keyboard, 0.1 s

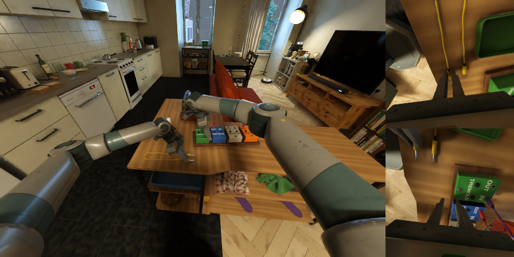R 103 534 597, 36 93 0, -1 0 100, 35. L -37 604 477, 42 91 -4, 10 0 100, 12. Base. Head 0 38. Camera 632, 0 62 78, 100 0 0

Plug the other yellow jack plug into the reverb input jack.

R> a13 f2 s7 L> a2 r4 s17 x12
